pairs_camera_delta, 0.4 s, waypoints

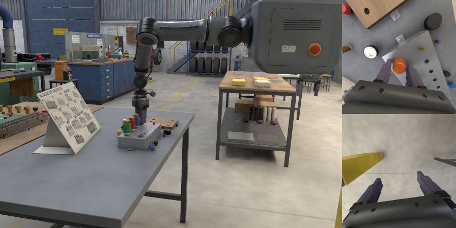R 795 -118 1770, -2 97 23, -100 -3 5, 94. L -161 32 1613, -2 97 23, 59 20 -78, 41. Base. Camera 485, 2 -97 -23

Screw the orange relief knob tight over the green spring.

R: position x=+0 y=+0 z=+0 | L: position x=+0 y=+1 z=+0 rotation rx=+0.8 ry=-43.2 rz=-10.3 | base forward=+0 left=+0 turn_left=+0.0
